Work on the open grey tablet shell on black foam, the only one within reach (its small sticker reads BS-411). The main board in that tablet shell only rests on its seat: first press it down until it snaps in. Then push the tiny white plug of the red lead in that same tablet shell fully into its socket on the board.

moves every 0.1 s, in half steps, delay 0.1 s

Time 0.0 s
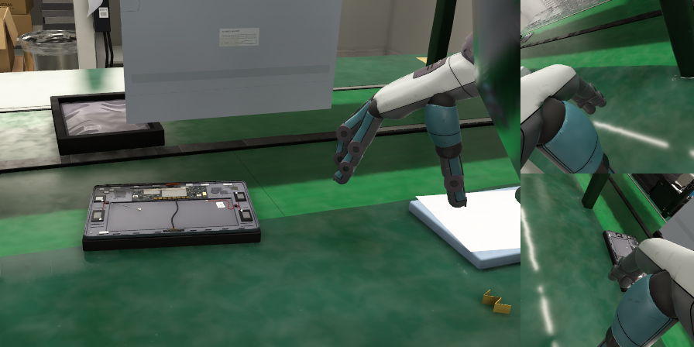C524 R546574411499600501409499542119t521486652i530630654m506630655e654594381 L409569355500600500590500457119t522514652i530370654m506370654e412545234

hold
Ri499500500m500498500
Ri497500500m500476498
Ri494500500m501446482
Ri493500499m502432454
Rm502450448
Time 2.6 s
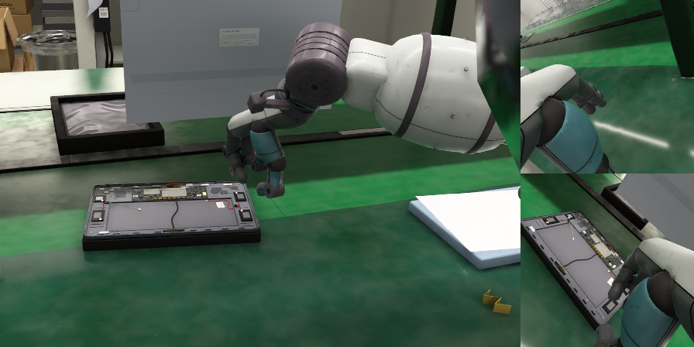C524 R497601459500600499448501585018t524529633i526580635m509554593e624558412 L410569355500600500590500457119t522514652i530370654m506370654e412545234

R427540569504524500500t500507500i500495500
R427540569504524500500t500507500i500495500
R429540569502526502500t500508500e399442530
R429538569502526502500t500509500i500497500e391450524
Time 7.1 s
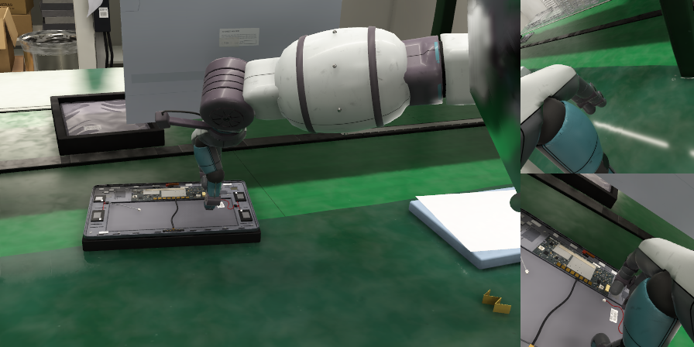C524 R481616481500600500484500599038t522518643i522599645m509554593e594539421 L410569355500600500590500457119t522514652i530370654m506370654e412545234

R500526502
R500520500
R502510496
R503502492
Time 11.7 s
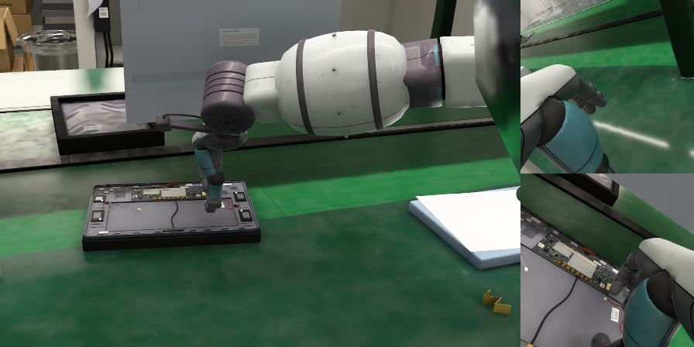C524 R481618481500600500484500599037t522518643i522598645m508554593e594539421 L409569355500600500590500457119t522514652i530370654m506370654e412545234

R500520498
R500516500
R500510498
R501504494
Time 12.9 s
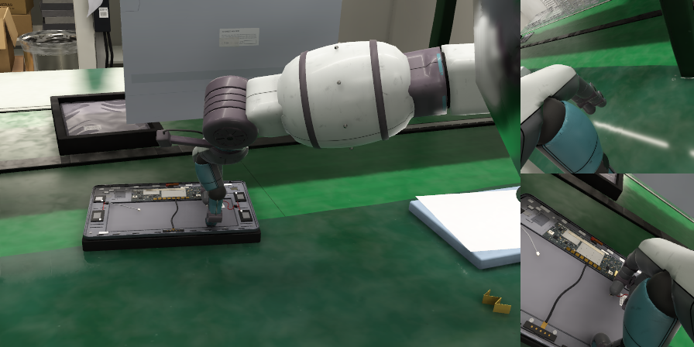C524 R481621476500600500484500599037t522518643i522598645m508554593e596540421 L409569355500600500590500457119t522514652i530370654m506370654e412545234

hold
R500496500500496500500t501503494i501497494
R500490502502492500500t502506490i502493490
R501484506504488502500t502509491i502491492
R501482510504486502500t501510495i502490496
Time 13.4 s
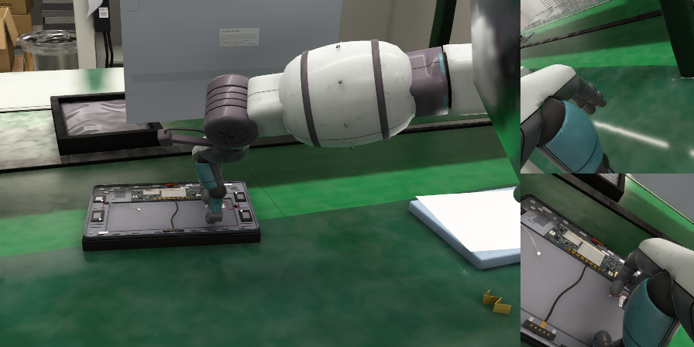C524 R481620476500600501480499598030t523523636i524593637m508554593e598541421 L409569355500600500590500457119t522514652i530370654m506370654e412545234

R503486514504486502500t500509498i501490499
R502490516504484502500i501489500
R504496520502484500500t500504500i501489500
R506498523502484502500t500505500i501489500
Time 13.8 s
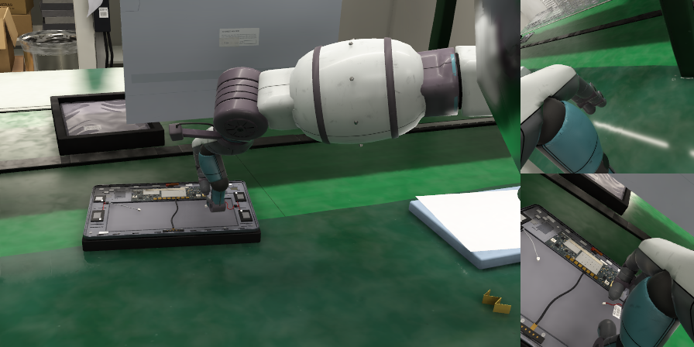C524 R482617479499600504469496595014t523533633i526581636m508554593e601542420 L409569355500600500590500457119t522514652i530370654m506370654e412545234

R504502520504484502500t501507501i501495500
R506504521504484502500t501508500i501496500
R502504516504488502500t500508500i500498500
R503504512502490502500t500497499i500497499m500500499
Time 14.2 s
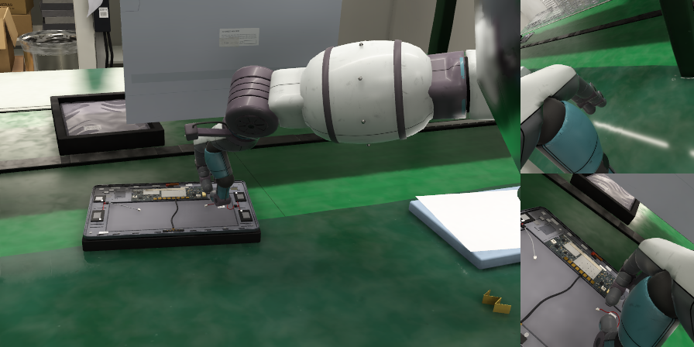C524 R483618484497600506458494591001t524541634i527572636m508554593e604544419 L409569355500600500590500457119t522514652i530370654m506370654e412545234

R501504506t500503497i501492496m500500497
Rt500500499i500500499m500501500
Rt500503501i500502501m500500501
Rt500503501
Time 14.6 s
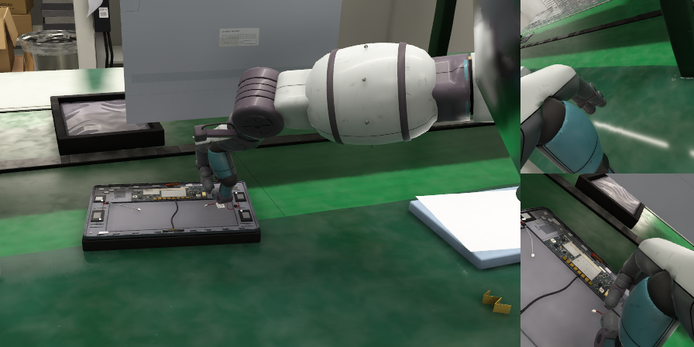C524 R483618485497600506456493589000t524542632i528568634m509554592e604544419 L410569355500600500590500457119t522514652i530370654m506370654e412545234

Rt501504499i501497499m500500499
R494504501500498500500t500502500i499500500m500500501
R490508501500494500500m500500501
R486514501500492500500m500500501
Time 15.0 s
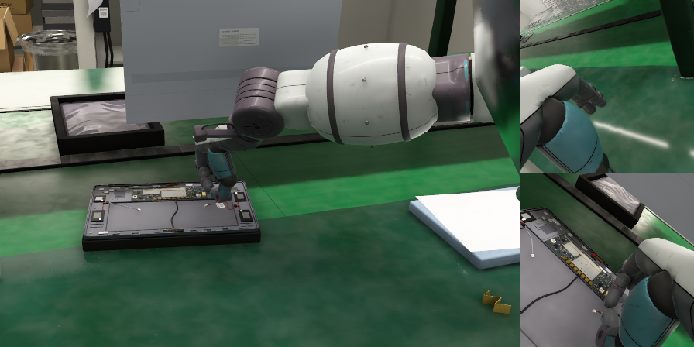C524 R482619485496600506454493589000t524545633i527570635m509554593e603544420 L410569355500600500590500457119t522514652i530370654m506370654e412545234

R488520503500490500500i500501501
R490520503500492500500
R494518501500494500500
R498516500500496500500
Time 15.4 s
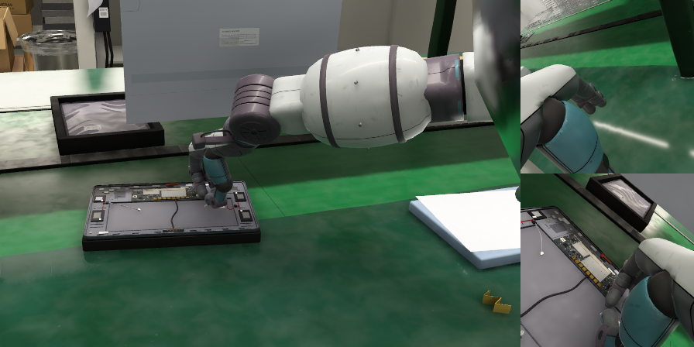C524 R480622486496600506450493586000t524545633i527571636m509554593e601543420 L409569355500600500590500457119t522514652i530370654m506370654e412545234

R500516500
hold
hold
R502504500
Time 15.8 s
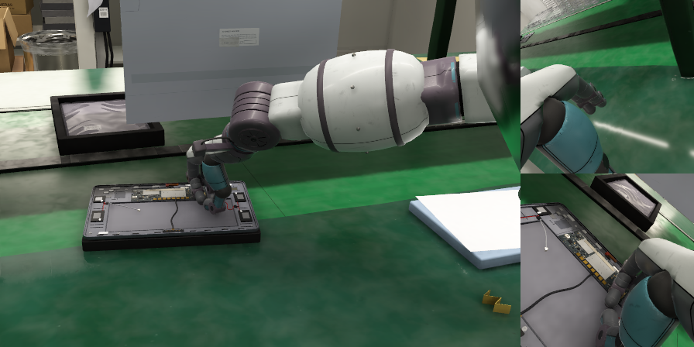C524 R480624486496600506448493585000t524545633i527571635m509554593e601543420 L410569355500600500590500457119t522514652i530370654m506370654e412545234

hold
hold
Rt500502500i500499500
Rt500505500i500495500
hold
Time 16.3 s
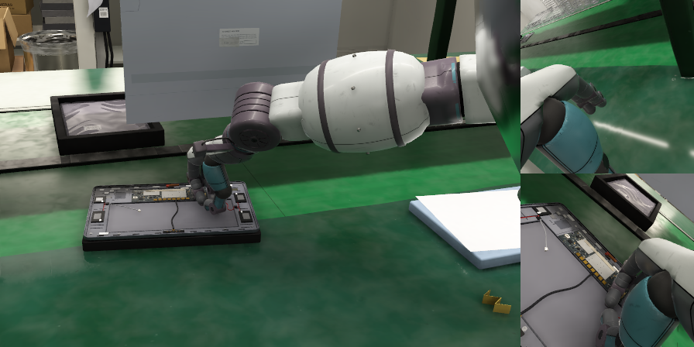C524 R480625486496600506448493585000t524547633i527570635m509554593e601543420 L409569355500600500590500457119t522514652i530370654m506370654e412545234

Rt500504500i501495500
Rt500499500i500499500
Rt500502499i500498499m500500498
Rt500502498i500498498m500499496
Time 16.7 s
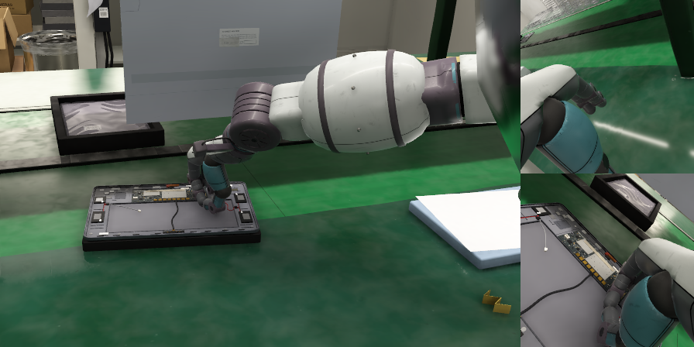C524 R480625486496600506449493585000t524548633i528567635m509554593e601543420 L409569355500600500590500457119t522514652i530370654m506370654e412545234

Rt500504498i500497498
Rm500500496
Rm500500496
Ri501497499m500500496
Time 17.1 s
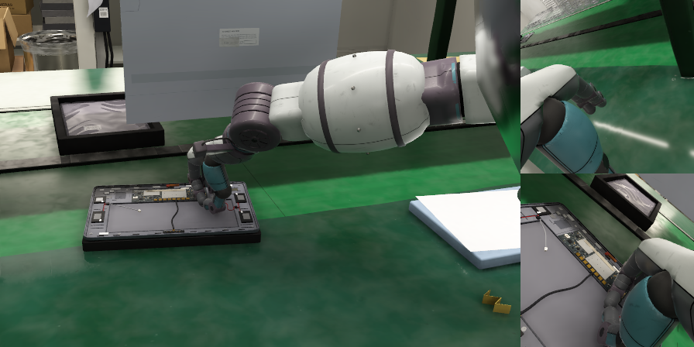C524 R480625486496600506449493585000t524549633i528567635m509554588e601543420 L409569355500600500590500457119t522514652i530370654m506370654e412545234

hold
Rm500500496
R500500500
R500492500
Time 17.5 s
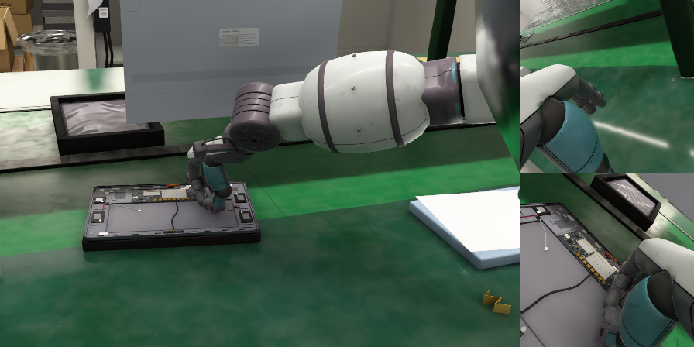C524 R480625486496600506449493585000t524549633i528567635m509554583e601543420 L410569355500600500590500457119t522514652i530370654m506370654e412545234

R498482502500502500500m500501498
R497480506502512500500
R497484512502522500500t501502499i500498499
R496492518500530500500m500500501e469490507
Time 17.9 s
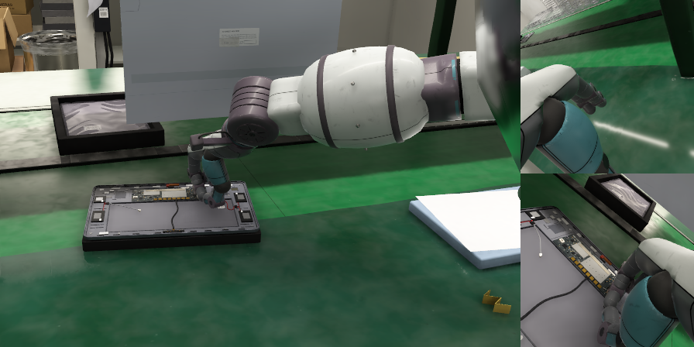C524 R480621487496600507455493589000t524549633i528567635m509555581e600542420 L410569355500600500590500457119t522514652i530370654m506370654e412545234

R494496522500534500500m500500503e463488506
R494500522500536498500e453484507
R494500522500536498500
R494502520500534498500t500502499
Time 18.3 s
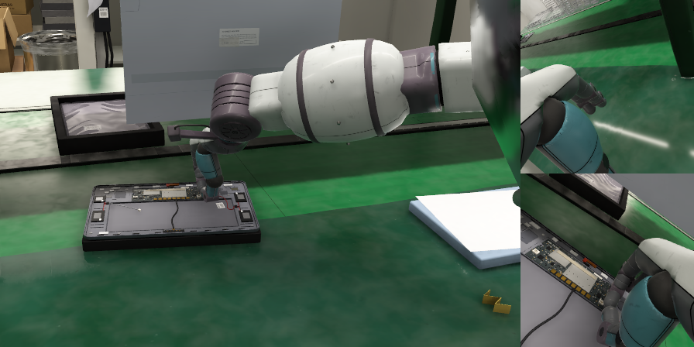C524 R479621491498600506479493598000t525549633i528567635m509555584e591539422 L410569355500600500590500457119t522514652i530370654m506370654e412545234

R492504515502530498500i500497499
R493504509502518498500i500498499
R494502503i500497499m500500499
R496502500i500498499
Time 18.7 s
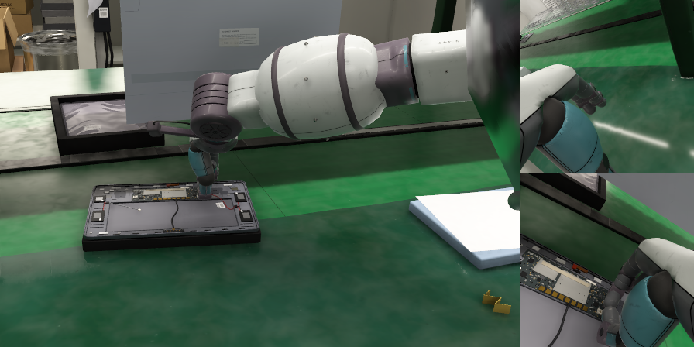C524 R477622494499600507493493600000t524549633i528566635m509555584e584537422 L409569355500600500590500457119t522514652i530370654m506370654e412545234

Rm500500501
hold
hold
R496500500
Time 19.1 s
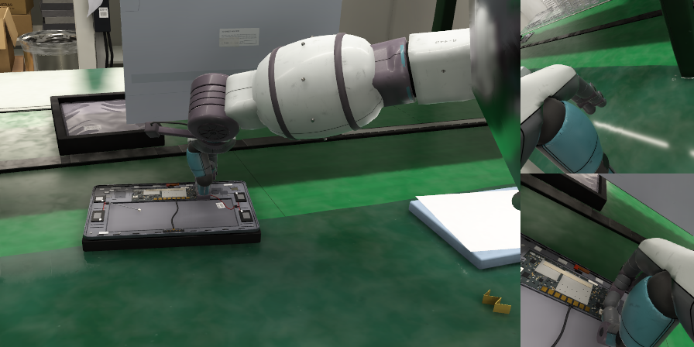C524 R477622493500600507493493599000t524549633i528567635m509555585e584537422 L409569355500600500590500457119t522514652i530370654m506370654e412545234

R492500497
hold
hold
hold
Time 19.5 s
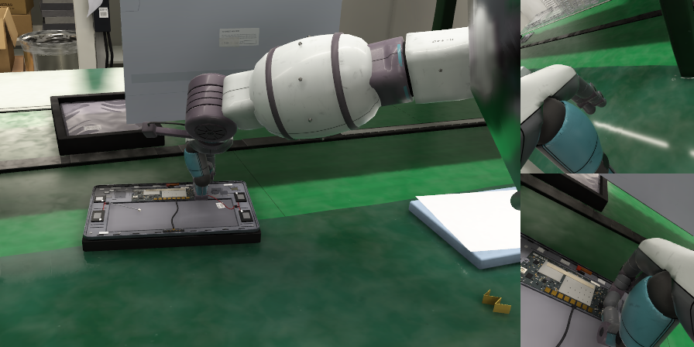C524 R476622493500600507493493599000t524549633i528567635m509555585e583537422 L409569355500600500590500457119t522514652i530370654m506370654e412545234

R502500500
R504500502
R500500502
R496500500
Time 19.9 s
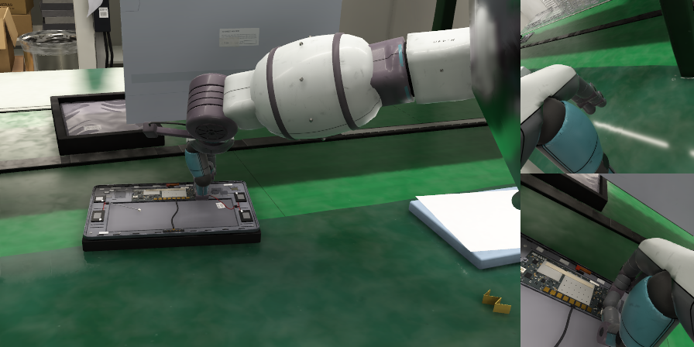C524 R476622493499600507493493599000t524549633i528567635m509555585e583537422 L409569355500600500590500457119t522514652i530370654m506370654e412545234

hold
hold
hold
R500502500
R500504500
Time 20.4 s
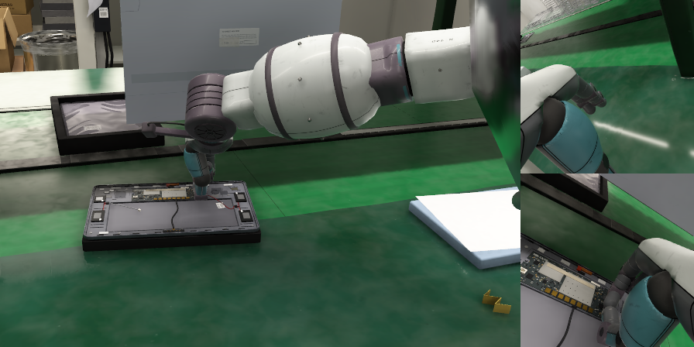C524 R476622493499600507493493599000t524549633i528567635m509555585e583537422 L409569355500600500590500457119t522514652i530370654m506370654e412545234

R500506500
R500506500
hold
hold
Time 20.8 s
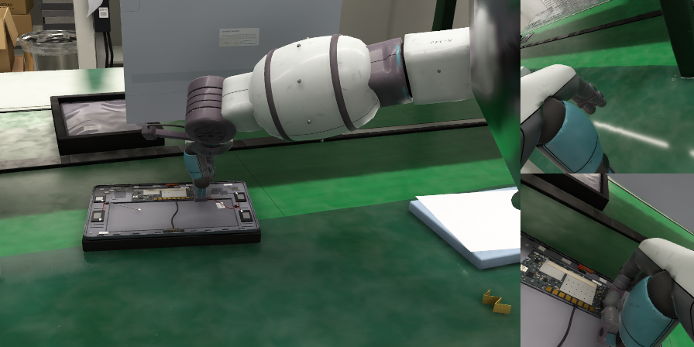C524 R476623493499600507493493599000t524549633i528566635m509555585e582537422 L409569355500600500590500457119t522514652i530370654m506370654e412545234

hold
R500502500
R500504500
hold
hold
